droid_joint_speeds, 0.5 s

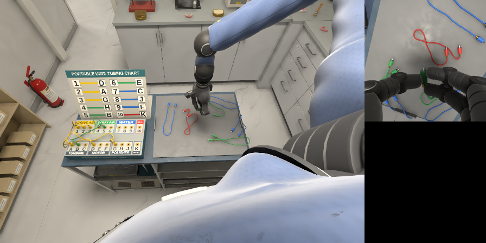R joints 104 53 -135 123 -57 -10 158, 558 -345 165, -2 -1 -100, 100 -7 -2, 3, tips 0 -16 159, 15 10 161, -15 8 161. Torso joints 920. Base. Head -25 58. Camera 118 -38 900, 47 -22 -85, -43 -90 0

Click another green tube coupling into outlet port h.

[-0.34, -0.23, 0.17, -0.22, 0.07, -0.10, 0.49, 1.00, 0.000, 0.000, 0.000, 0.000, 0.000, 0.000, 0.000, 0.000, 0.000, -0.007, 0.000, 0.000, -0.002, 0.00, 0.00]
